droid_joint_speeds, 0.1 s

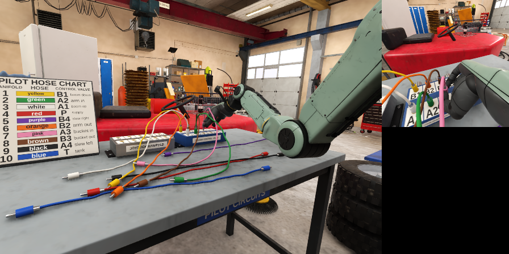R joints 30 30 86 20 -68 30, 765 -257 937, 45 43 -78, 70 -72 1, 3, tips 22 40 129, 24 69 131, 8 55 75, -13 52 67. Torso joints 610. Camera 133 435 1100, 71 -68 -18, -69 -73 4

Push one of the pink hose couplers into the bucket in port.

[0.00, 0.00, 0.00, 0.00, 0.00, 0.00, 1.00, 0.000, 0.000, 0.000, 0.000, 0.000, 0.000, 0.000, 0.000, 0.000, 0.000, 0.000, 0.000, 0.000]
